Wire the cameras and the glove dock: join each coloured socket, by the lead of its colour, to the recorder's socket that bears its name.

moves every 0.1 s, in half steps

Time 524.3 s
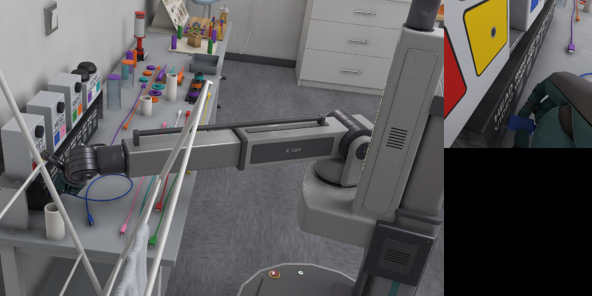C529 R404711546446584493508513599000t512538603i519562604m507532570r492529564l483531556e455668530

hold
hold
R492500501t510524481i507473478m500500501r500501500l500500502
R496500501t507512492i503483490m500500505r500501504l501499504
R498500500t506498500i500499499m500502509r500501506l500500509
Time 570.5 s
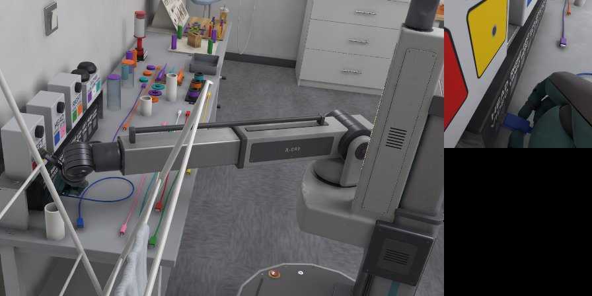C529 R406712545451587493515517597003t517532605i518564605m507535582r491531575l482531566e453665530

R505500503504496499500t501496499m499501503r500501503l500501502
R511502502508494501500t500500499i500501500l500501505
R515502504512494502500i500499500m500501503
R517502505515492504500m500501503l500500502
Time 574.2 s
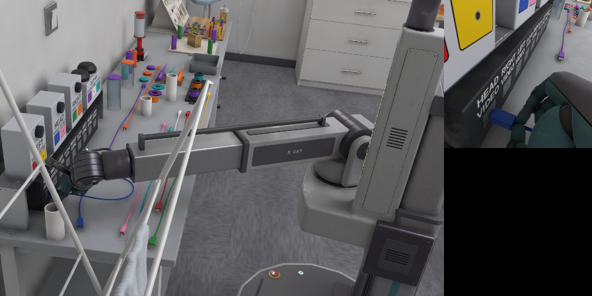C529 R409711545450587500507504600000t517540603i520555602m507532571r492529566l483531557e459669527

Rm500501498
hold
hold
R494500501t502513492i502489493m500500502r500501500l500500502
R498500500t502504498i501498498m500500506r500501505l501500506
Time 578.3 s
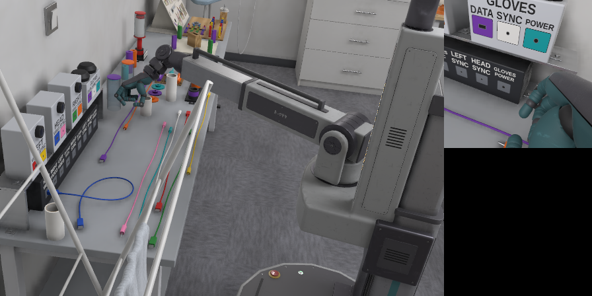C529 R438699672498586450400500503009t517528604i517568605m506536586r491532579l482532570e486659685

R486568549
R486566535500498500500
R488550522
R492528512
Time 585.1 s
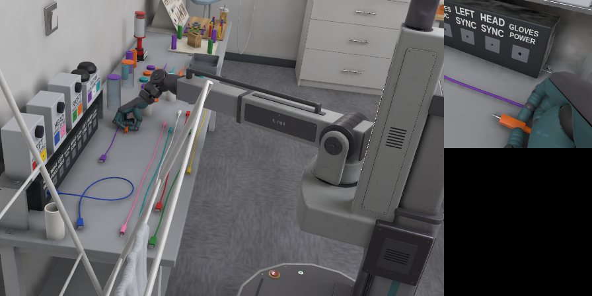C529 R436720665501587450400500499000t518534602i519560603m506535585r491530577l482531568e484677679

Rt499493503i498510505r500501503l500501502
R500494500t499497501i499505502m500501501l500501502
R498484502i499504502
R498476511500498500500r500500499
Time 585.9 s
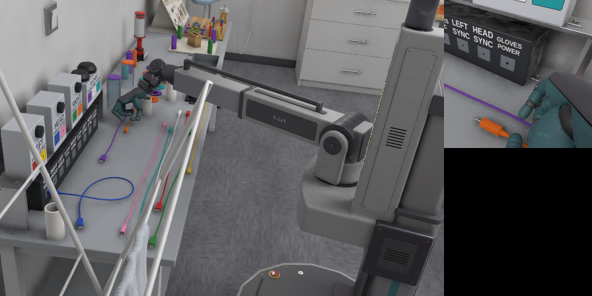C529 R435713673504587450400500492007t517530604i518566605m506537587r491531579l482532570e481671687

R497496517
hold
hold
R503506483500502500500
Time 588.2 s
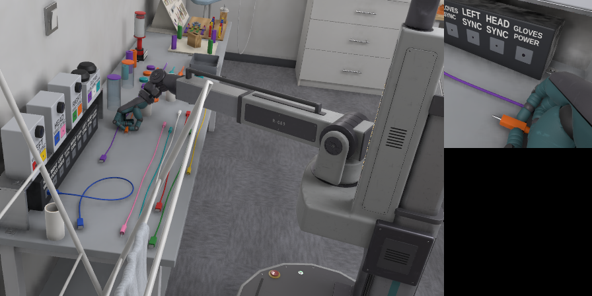C529 R436720665502587450400499495000t518535604i519559604m506537587r491532579l482532570e483677680

Rt501513493i503486491m500498496r500499496l501499497
Rt501519488i504480485m500498496l501499496
Rt502519488m500498496r500499496l502499496
Rt502520488m500498496r500499496l501499496
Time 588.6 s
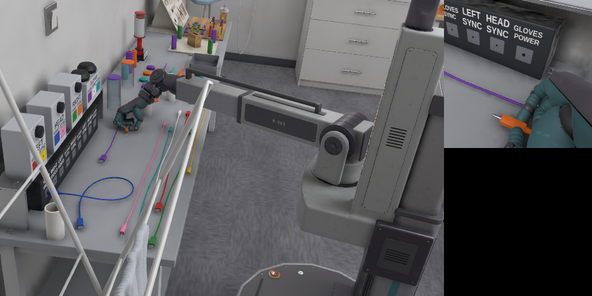C529 R436720665502587450400499495000t519536603i520556602m506534582r491530575l483531565e483677680

Ri504483487m500499496r500499496l501499496
Rm500499496r500499496l501499496
Rm500499496r500499496l501500496
Rm500499496r500499496
R498504498m500499496r500499496l500500498
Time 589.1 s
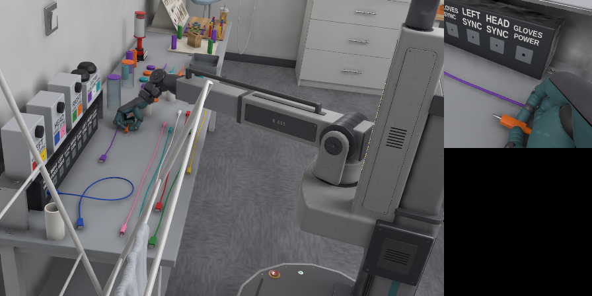C529 R437720665502587450400499495000t519537604i519556603m506533576r491529570l484530560e483677680

R497494496m500499496r500499496l500500498
R498484490t502520487m500499496r500500496
R498486476t502518487i504484488r500500496l500501499
R500496464t501514491i503487492m500500497r500500496l500501499
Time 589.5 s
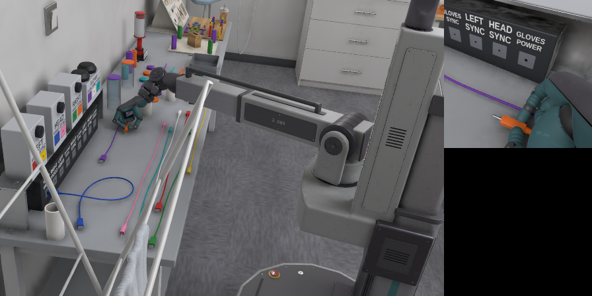C529 R436718663502587450400499495000t518537604i519557603m507532572r492528567l484530557e483675678

R499508472t501509494i502491495m500500497r500500496l500500499
R500516488
R500514498m500501499
Rl501500501
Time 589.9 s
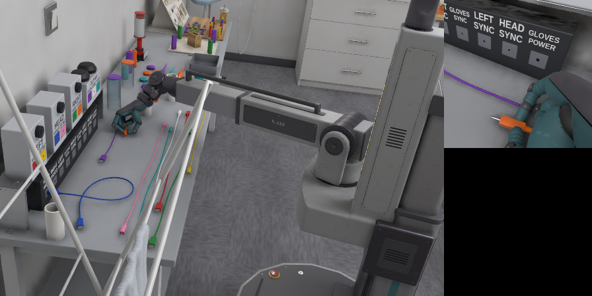C529 R436720658502587450400499495000t518537604i522557604m507532569r492528564l483531555e483677674

Rt501511493i500489492
Rt501513492i500487491
Rt501511493i500488492l500500501
Rt501504498i501496498r500500499
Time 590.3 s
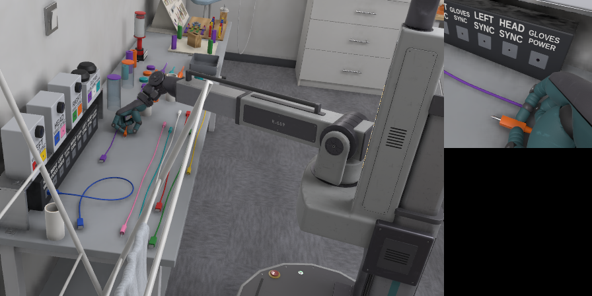C529 R436720658502587450400499495000t518537604i520557603m507532570r492528564l483531555e483677674

Rt500499500i501500500r499500500l499500500
Rt500499500i500501501r499500500l501500500
Rt500499500r500500499l501500500
Rt500498500i501500500r501500500l501500500
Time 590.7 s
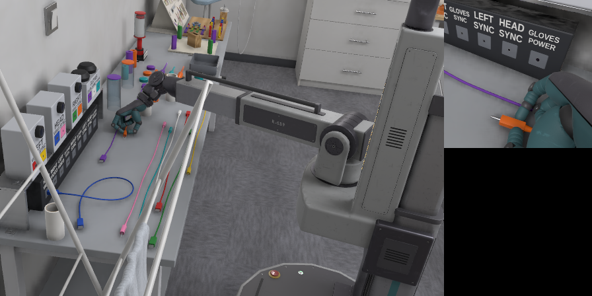C529 R436720658502587450400499495000t519536604i521559604m507532570r491528564l483531555e483677674

Rt500496501i501502500
Rt499492501i500507501m500500505r500500503l500500504
Rt499492501i498508501m500501511r499501506l500500505
Rt498492501i496505501m500501511l499501508
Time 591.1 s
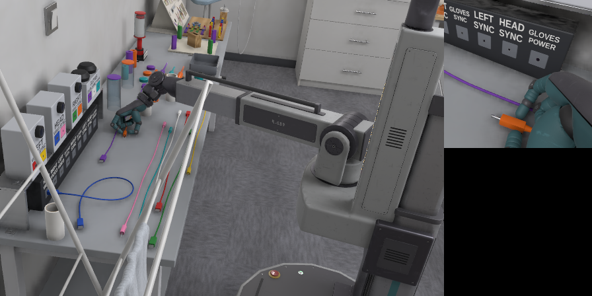C529 R436720658502587450400499495001t519532603i522563605m507532572r492528566l483531557e483677674

Ri497501500m500503510r499502509l499501510
Rt498498501i497500500m500503508r500502509l499501511
Rt499503499i499497499m500502505r500502506l500501507
Rt500510497i501491496m500500499r500500499l501500501
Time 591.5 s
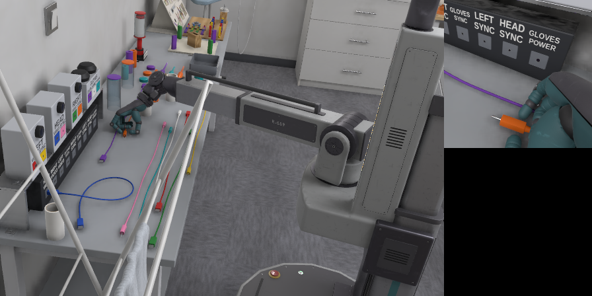C529 R436720658502587450400499494008t518527604i518565604m507536586r491531578l482532569e483677674

Rt501515494i503486493m500498496r500499496l502499496
R498500500m500498496
R498488502t499495502i498508504m500501503r500501502l500501502
R499476504t499493503i497511505r500501503l499502504
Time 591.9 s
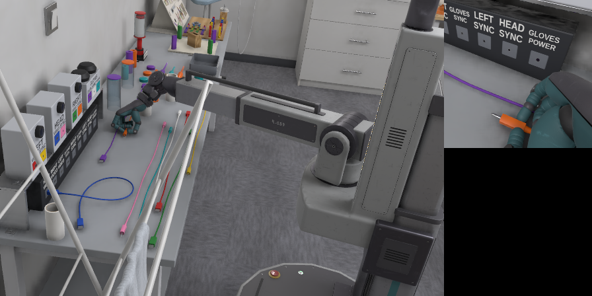C529 R436720658502587450400499495000t518535602i520557601m507534582r491530575l483531565e483676674

R497478509500498500500t499492503i497512505
Rt500497501i499504501l500501502
R499498504t500501500i500499500
R500500502l500500501
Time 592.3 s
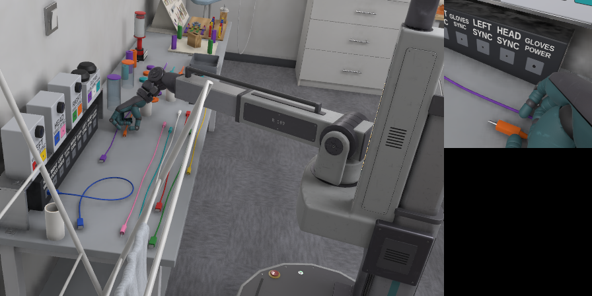C529 R436716660503587450400499494009t517528604i517568606m507536586r491531578l482533569e483674675

R500494500l500500501
R500484500
R497480507500498500500
R494484523500494500500
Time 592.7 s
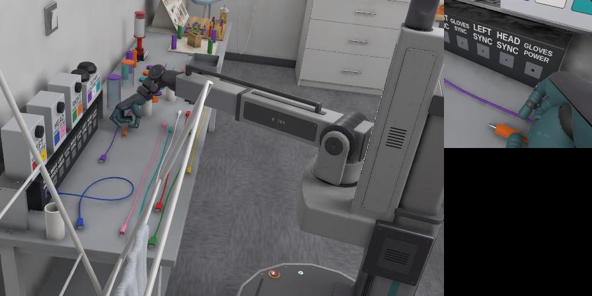C529 R436714660503587450400499493006t517530604i518566605m507536586r491531578l482532570e482672676

R492492536500490500500
R492500536500490498500
R494504527500492498500
hold
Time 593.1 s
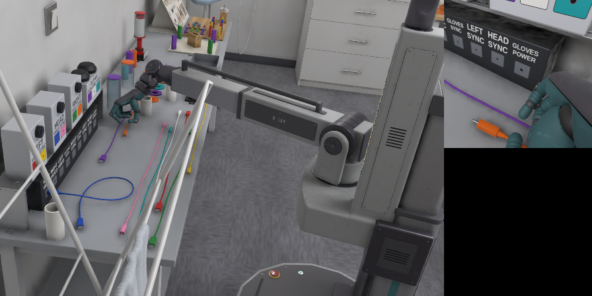C529 R435713666507587450401500487006t517530604i518566605m507536586r491531578l482532570e478671684

hold
R500500500
hold
R501502494
R505508479
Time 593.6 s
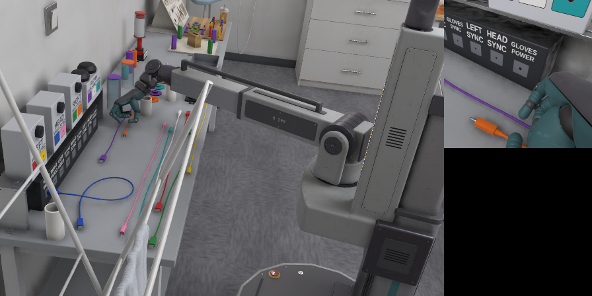C529 R435713667507587450401500486006t517530604i518566605m507536586r491531578l482532570e478671684

R507514468
R508516464
R507516468
R505518481
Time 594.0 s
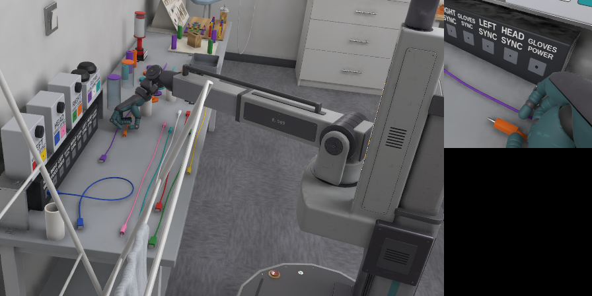C529 R436716660507587450401500486006t517530604i518566605m507536586r491531578l482532570e480674677

R501520492
R499520496
R499516496
hold
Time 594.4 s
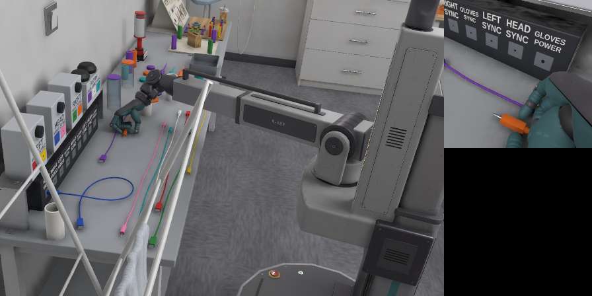C529 R436720658507587450401500486006t517530604i518566605m507536586r491531578l482532570e481677676

R502508498500500500500
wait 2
R500508500
Rt501499500
hold
Ri500500501
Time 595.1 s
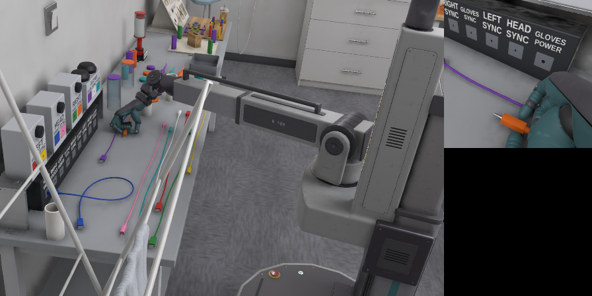C529 R436720658506587451401499486006t518530604i518565604m507536586r491531578l482532570e481677676

hold
Rt499500500
hold
Rr499501499
hold
hold
Ri499500502r500500499
Rt499500501
hold
Ri499501502
hold
hold
Rr501499499
hold
hold
hold
Ri499502501
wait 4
Rt500499500r499500500
hold
hold
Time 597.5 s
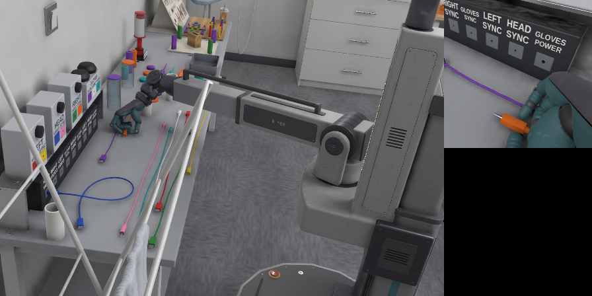C529 R436720658506587451401499486006t517530604i518565605m507536586r491531578l481532570e481677676

Ri499502502
hold
hold
hold
hold
hold
hold
Rr501500500
hold
Rt500500501
hold
hold
hold
Ri499503502
Rr499500500
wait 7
Rt500499500
hold
hold
R500498500i499503503r501500499
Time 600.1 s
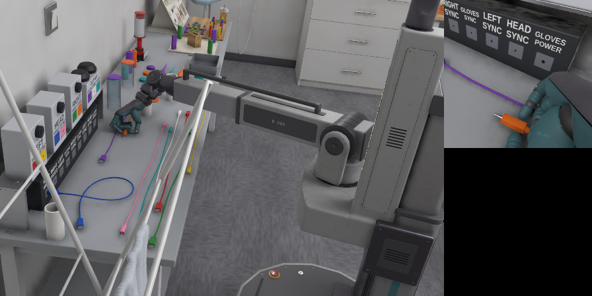C529 R436720658506587451401499486006t518530604i518565605m507536586r491531578l481532570e481677676

R500488500
R500480498i499502502
R500478500i500499499
R500486500i501498498r499500500
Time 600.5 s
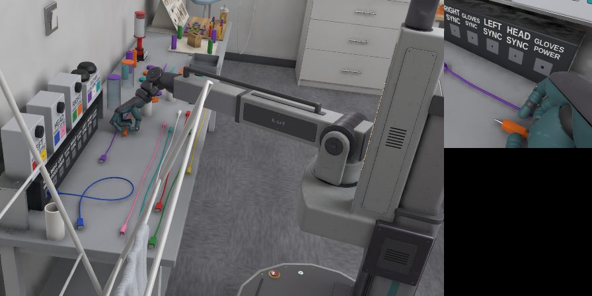C529 R436717658507587450401500486008t518530604i517568608m507536586r492531578l482532570e481674676

Rt500501500i501498498
Rt500501500
Ri500499499
hold
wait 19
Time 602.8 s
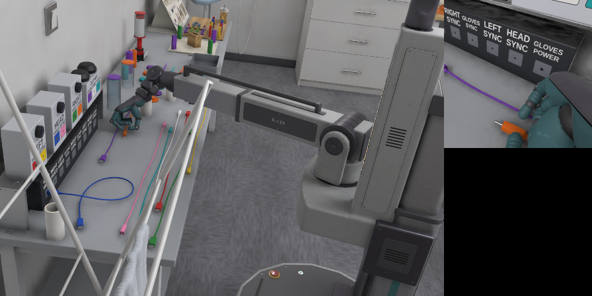C529 R437716658507587450401500486006t518530604i518566605m507536586r491531578l481532570e481673676

R498488502
R499478506
R497482521
R496492535
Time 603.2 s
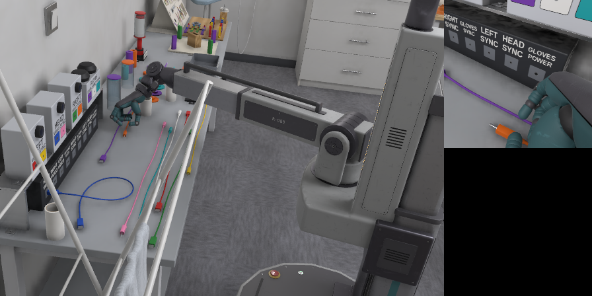C529 R436712661507587451401500486006t518530604i518566605m507536586r491531578l481532570e481671677

R494500539
R496506535
R497506521
hold
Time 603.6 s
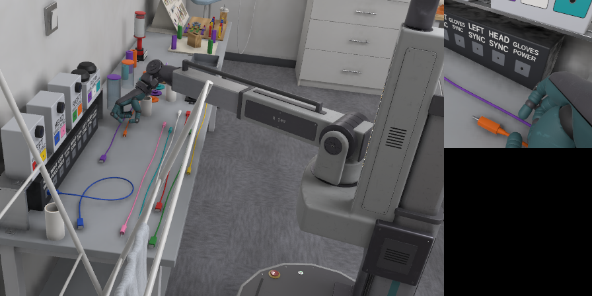C529 R435713667507587450401500486006t518530604i518566605m507536586r491531578l481532570e479671684

hold
hold
R502504486500502500500
R503510471
R504514465
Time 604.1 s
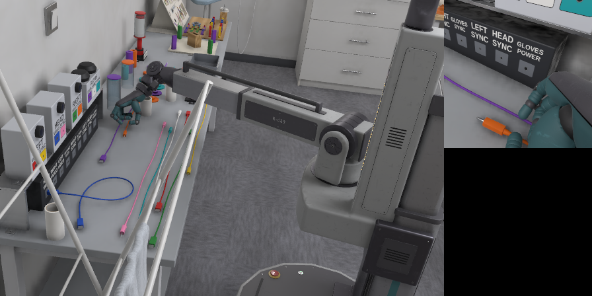C529 R436714664506587450401500487006t518530604i518566605m507536586r491531578l481532570e480672681

R503514467
R502516477
R500518490
R499518496
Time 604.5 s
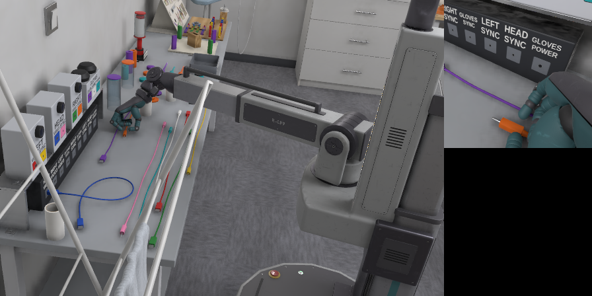C529 R436717659506587450401500487006t518530604i518566605m507536586r491531578l481532570e481675676

R499518496
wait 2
R500502500
hold
Rt500501500i500499500
R500502500500500498500t500504500i501495500
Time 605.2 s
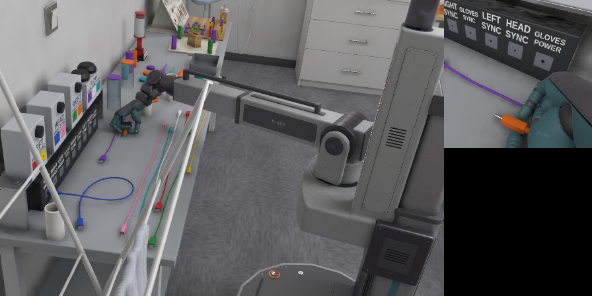C529 R436720658506587450401499487005t518531604i518565605m507536586r491531578l481532570e481677676

hold
Rt500504500i501495499
Ri500495499
Rt500502500i500495499
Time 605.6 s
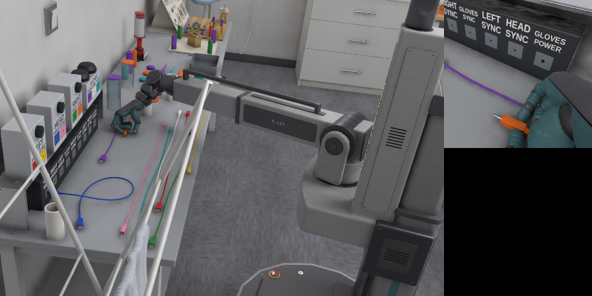C529 R436720658506587451401500487000t518535604i519560604m507536586r491532578l481532570e481677676

Rt500501498i500497498
Rt501510494i502489493m500499497r500499496l501499498
Rt502518489i504483487m500498496l502499496
Rt502520488i504482486m500498496r501499496
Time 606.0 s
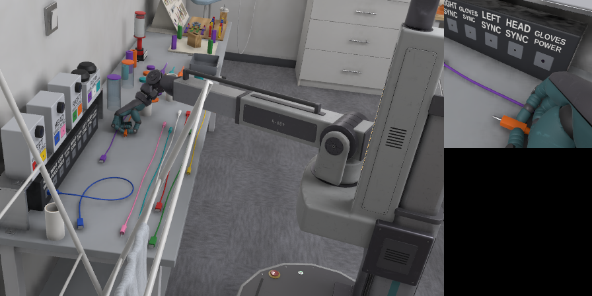C529 R436720658506587451401500487000t518536603i519556603m507535584r491531576l482532568e481677676

Ri504482486m500498496r501499496l502500496
Rt503520487m500498496r500499496l502500496
Rt503520486m500499496r500499496
Rt503520486m500499496r500499496l501499496
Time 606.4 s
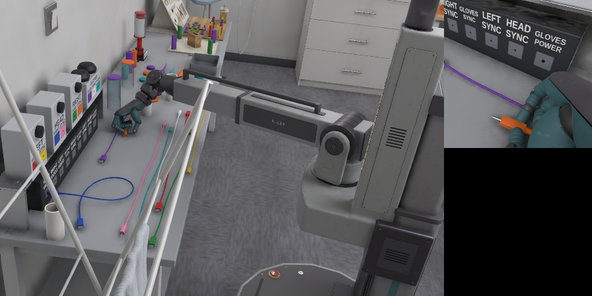C529 R436720658507587451401500487000t517536604i520556603m507533580r492530573l483531564e481677676

Rt503520486i504482486m500499496r500499496l500499496
R500500500m500499496r500499496
R500492500m500499496r500499496l500500497
R500484500t503519487i504483487m500500496r500499496
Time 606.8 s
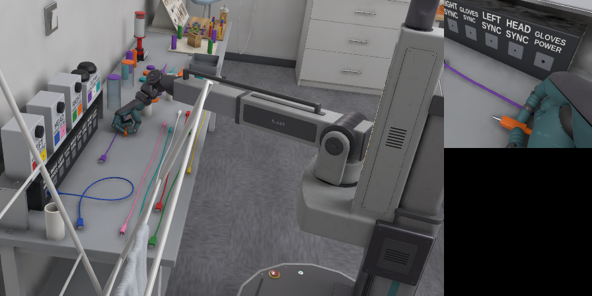C529 R436719658507587450401500487000t517537604i519556603m507532574r492529569l483530559e481676676

R500478500t502514491i503486491r500500496l500500498
R498478500t501510494i502490494m500500497r500500496l500501498
R498484500m500500497r500500496
Rm500501498
